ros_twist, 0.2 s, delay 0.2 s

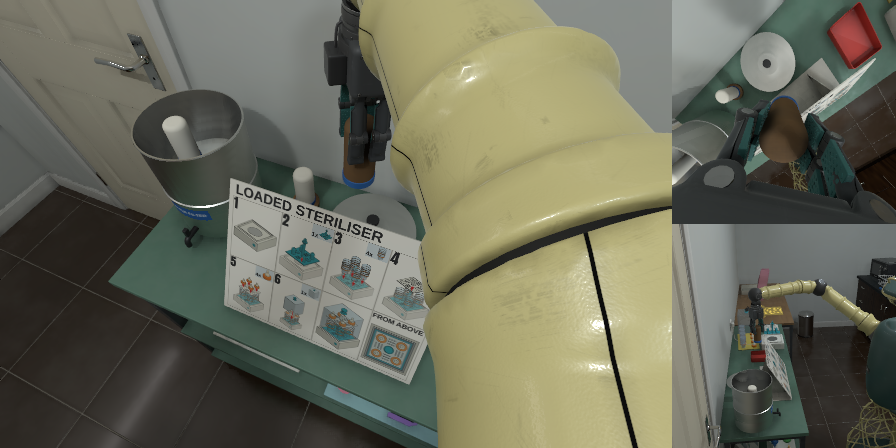R 871 -199 396, -1 0 -100, -76 -65 0, 46. Camera 537 -348 715, 49 28 -83, 49 -87 0

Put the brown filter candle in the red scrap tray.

twist: {linear: {x: 0.000, y: -0.233, z: -0.010}, angular: {x: 0.01, y: 0.04, z: -1.00}}
gripper: {position: 0.037}
